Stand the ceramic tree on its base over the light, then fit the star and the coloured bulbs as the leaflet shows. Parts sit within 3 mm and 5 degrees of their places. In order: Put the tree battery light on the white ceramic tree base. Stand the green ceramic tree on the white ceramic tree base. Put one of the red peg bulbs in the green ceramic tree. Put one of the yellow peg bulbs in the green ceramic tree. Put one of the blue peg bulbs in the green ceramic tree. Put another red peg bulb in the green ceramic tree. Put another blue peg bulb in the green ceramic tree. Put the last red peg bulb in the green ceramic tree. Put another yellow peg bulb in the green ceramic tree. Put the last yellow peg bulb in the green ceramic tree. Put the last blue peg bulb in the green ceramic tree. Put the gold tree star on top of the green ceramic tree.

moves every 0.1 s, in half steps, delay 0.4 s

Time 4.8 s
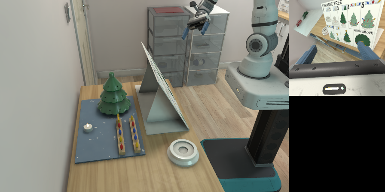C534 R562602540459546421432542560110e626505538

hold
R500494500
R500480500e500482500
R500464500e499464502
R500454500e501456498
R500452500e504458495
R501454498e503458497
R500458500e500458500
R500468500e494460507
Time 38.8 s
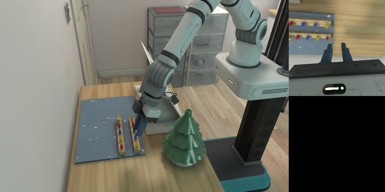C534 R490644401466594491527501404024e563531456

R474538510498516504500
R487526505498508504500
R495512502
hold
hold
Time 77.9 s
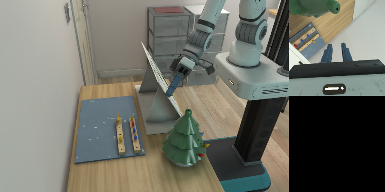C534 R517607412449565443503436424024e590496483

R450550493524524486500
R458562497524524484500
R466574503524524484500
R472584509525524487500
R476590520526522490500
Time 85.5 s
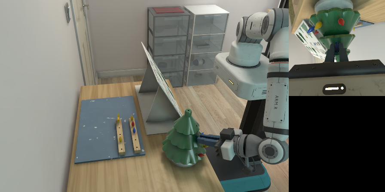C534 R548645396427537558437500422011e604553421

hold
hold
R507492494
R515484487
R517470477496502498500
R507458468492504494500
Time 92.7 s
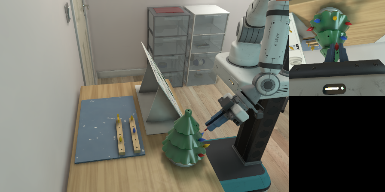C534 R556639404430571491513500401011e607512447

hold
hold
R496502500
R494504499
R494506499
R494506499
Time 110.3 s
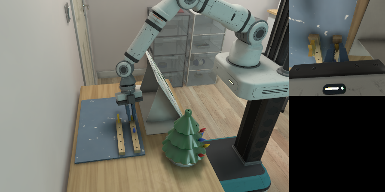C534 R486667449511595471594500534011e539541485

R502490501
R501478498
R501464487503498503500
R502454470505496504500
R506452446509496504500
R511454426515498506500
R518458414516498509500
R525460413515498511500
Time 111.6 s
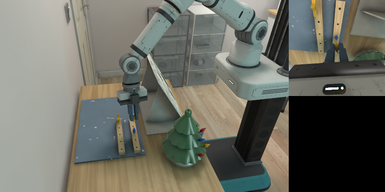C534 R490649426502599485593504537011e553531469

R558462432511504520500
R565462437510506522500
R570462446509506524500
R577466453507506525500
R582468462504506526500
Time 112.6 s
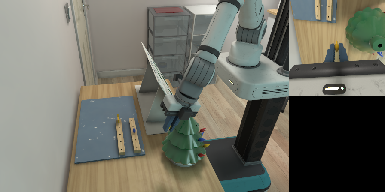C534 R523629391463593505588534533011e587517451

R558512532498496514500
R530518526499498508500
R509516519
R500510509500500500500
hold
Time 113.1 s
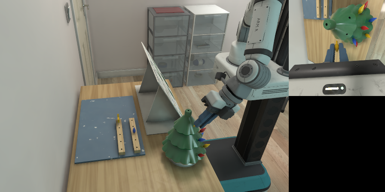C534 R547627394443582503578553532011e603510451

hold
hold
R497502503
R494504504
R494506504
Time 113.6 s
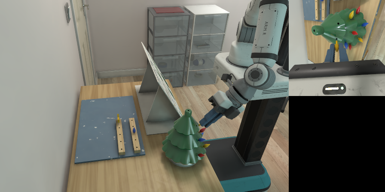C534 R549630397441581502577555533011e603510451

R494508504
R494506504
R495504502
R497504501
hold
R500500500
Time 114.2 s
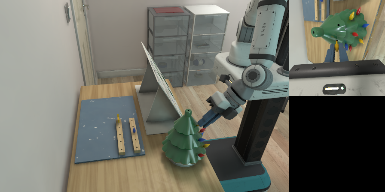C534 R548631398441581502577555533011e602510451

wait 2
R497502503
R494506504
R494508504
R495504502500500500513
hold
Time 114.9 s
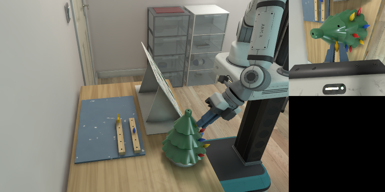C534 R547632398441581502577555533011e602511451

R500500500
hold
hold
hold
R507490499
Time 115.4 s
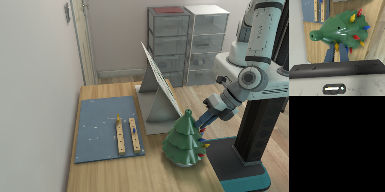C534 R546633399441581503577555533021e601511450

R513480495
R519464487501500498500
R511452479502502495500
R474456475503504488500
R432472476502504481500
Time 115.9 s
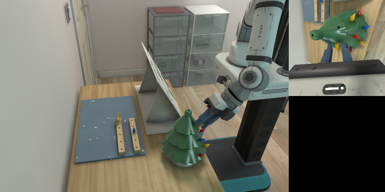C534 R548631398441581502577555533024e602510451

R405492487502502475500
R400508500503502473500
R404520515501500474500
R408528525500498476500
R414536536498496475500
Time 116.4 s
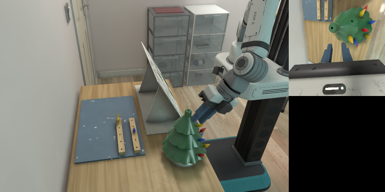C534 R536623393453588506585543532024e595511454

R420544543496496474500
R424548548493496477500
R431550553492496479500
R437552558491496481500
R442556562489498480500
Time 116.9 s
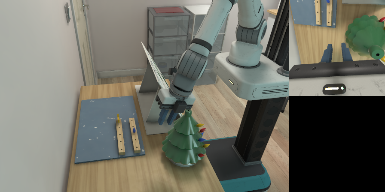C534 R512631401476597505592521533024e575520456

R449558565488498482500
R456560566489498484500
R465558559490500487500
R476552550491500490500
R486540533493500495500
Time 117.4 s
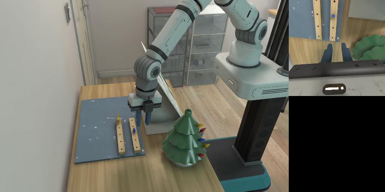C534 R495646417496600496594506534024e557531464

R495526517
R499512506
hold
hold
hold
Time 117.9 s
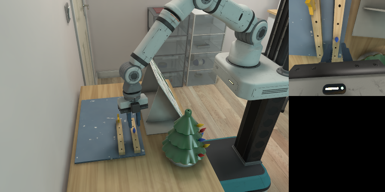C534 R489658428504599489594500534024e548538469

R501506498
R500514500
R500526500
R500532500
R500528500
R500518500
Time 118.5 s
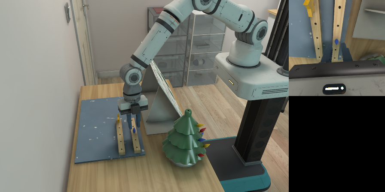C534 R489660429503599489594501534024e547539469

R500508500
hold
hold
R502500501500500500476
hold
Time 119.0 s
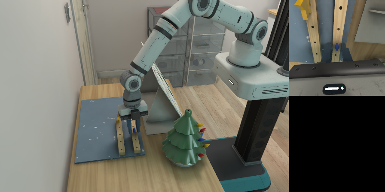C534 R489667429503599489594501534024e546543468

hold
hold
hold
hold
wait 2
R500488500
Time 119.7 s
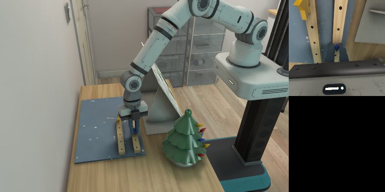C534 R489667429503599489594501534011e545544468

R498474499
R495456498499502502500
R489438495496504505500
R484418491494504508500
R479404489493506512500
R480396485491510516500
R487394485490512518500
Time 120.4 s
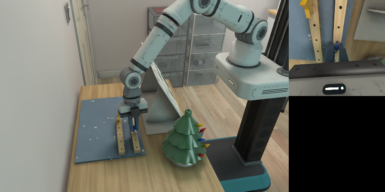C534 R488660428502599488594502533011e548538470

R498394484487514519500
R510398483485518520500
R526408481483522519500
R544424480479524517500
R559448480478526514500
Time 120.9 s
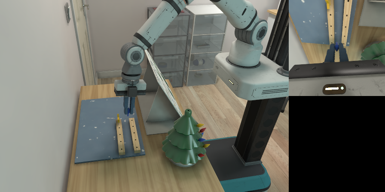C534 R484633425487597480595518524011e559520475

R572472481478526510500
R582494482477526507500
R590510485477526507500
R594522489476524505500
R598530491475522502500
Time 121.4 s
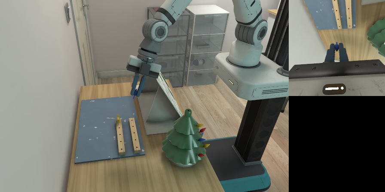C534 R495613419466589469594535498011e577503480

R596534494474520499500
R598534495472518499500
R597534497471518501500
R592532499470516500500
R576526496470512498500
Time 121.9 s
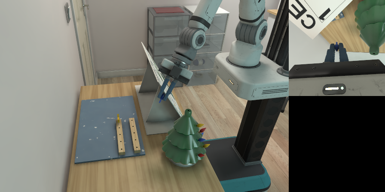C534 R520618416453578459588536468011e589498479

R558522493475508498500
R533518490483506499500
R512516488491502500500
R503510493496500500500
hold
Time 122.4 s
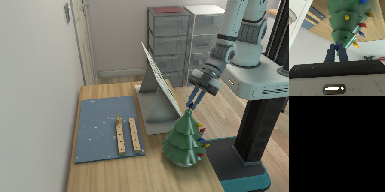C534 R544626415447565446582523447011e594500471

hold
hold
R496502498
R493504497
R493506495
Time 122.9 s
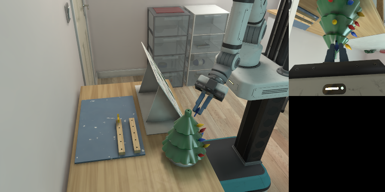C534 R547629413446562442581519445011e593502467

R495508496
R495506496
R495504496
hold
hold
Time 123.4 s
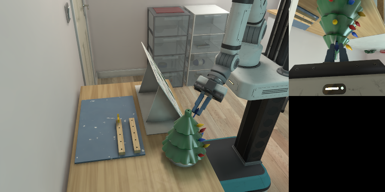C534 R546630412446562443581519445011e591504466

hold
R497504497
R495508496
R495508496
R497504497501500498513
hold
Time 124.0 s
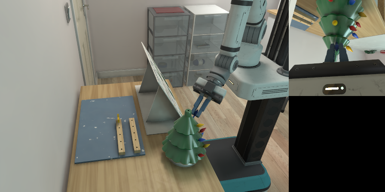C534 R545631411446562443581519445011e590505465

hold
hold
hold
hold
hold
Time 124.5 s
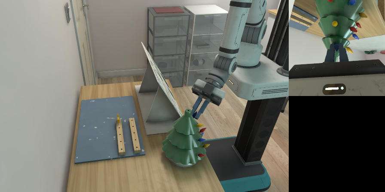C534 R544632410447562443581519445016e590505464

hold
R506492507500500500530
R511482514
R513466521500502500500
R505450524496506498500
R471440516493512497500
R433436503489516495500
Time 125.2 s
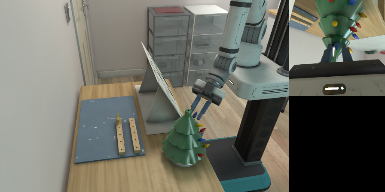C534 R545632411447562443581519445024e590505465

R411440494488518493500
R405446493490518493500
R404452495492518494500
R400458498492518494500
R399464501492518494500
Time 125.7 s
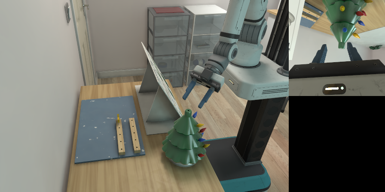C534 R537616415443560444576513436054e595496479

R397468505494518493500
R397474511495518491500
R397482516498516490500
R398492523499518488500
R398500529499518487500
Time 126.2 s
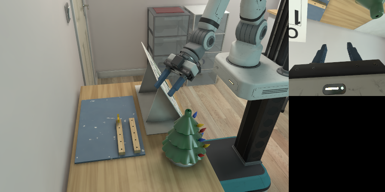C534 R509605414438560450564502424054e588497483

R401514535500518485500
R407530542504520482500
R418548547507520479500
R429562552508520477500
R447578555509520474500
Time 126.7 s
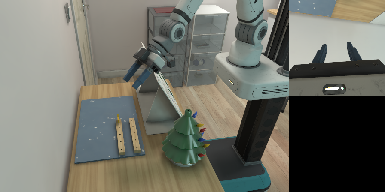C534 R481602420438566459551494414054e575503483

R466588553510518472500
R486596546513516471500
R502600545515514472500
R517602540515512472500
R528598536514510473500
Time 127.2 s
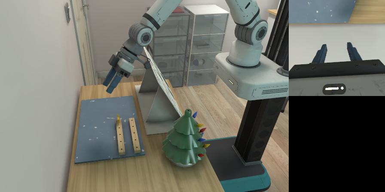C534 R462619434448582475532492406054e558517481

R533586530512508477500
R532572521511504481500
R523552512507502488500
R515532506504502495500
R507514503
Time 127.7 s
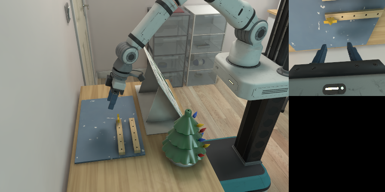C534 R465646445470595492519497402054e547531479

hold
hold
hold
R500504500
R500512500
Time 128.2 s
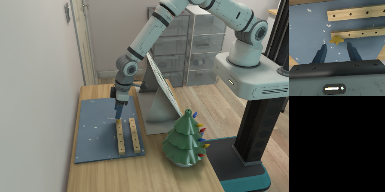C534 R470657447477597497517501401054e545536477

R500522500
R500528500
R500526500
R500518500
hold
